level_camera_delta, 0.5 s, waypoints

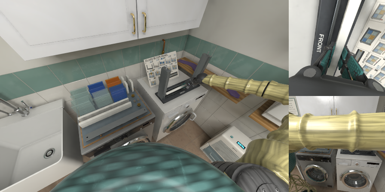R 382 655 716, -29 82 50, -41 -58 71, 20. Base. Head -8 48. Camera 1590, 0 75 67, 100 0 0

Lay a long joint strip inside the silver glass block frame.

R487515522500500500490 B500500500 E500500
